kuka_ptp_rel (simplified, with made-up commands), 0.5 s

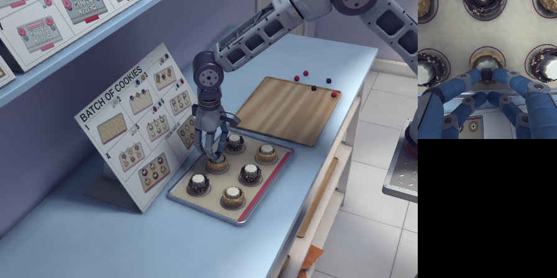R joints -31 41 85 0 54 -55, 839 331 918, 1 0 -100, 7 100 0, 14, tips 18 -15 146, 18 14 147, -18 7 147, -18 -9 147. Torso joints 385. Camera 328 1240 1743, 39 -69 -60, -88 -46 -5

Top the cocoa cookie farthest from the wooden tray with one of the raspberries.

PTP_REL {A1 0.04, A2 -0.73, A3 -0.25, A4 0.00, A5 0.97, A6 -0.04}
GRIP(19.5)
SET_thumb({thumb_x 0.0, thumb_y -3.1, thumb_z 0.1})
SET_index({index_x 0.0, index_y 3.1, index_z 0.1})
SET_middle({middle_x 0.0, middle_y 10.7, middle_z 0.2})
SET_ring({ring_x 0.0, ring_y -8.5, ring_z 0.2})
